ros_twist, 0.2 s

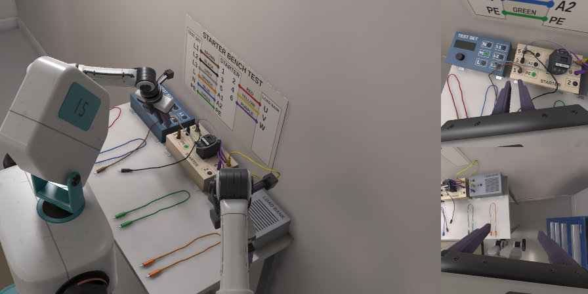R 384 -217 404, 22 17 -96, -13 -97 -20, 128. L 549 451 170, 35 16 -92, 43 -90 0, 19. Base. Camera -58 -731 1309, 43 59 -68, 85 -51 10

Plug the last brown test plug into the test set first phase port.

right_twist: {linear: {x: 0.000, y: 0.000, z: 0.000}, angular: {x: 0.00, y: 0.00, z: 0.00}}
right_gripper: {position: 0.128}
left_twist: {linear: {x: -0.145, y: 0.061, z: -0.070}, angular: {x: -0.30, y: 0.65, z: -0.17}}
left_gripper: {position: 0.022}
cmd_vel: {linear: {x: 0.000, y: 0.000}, angular: {z: 0.00}}
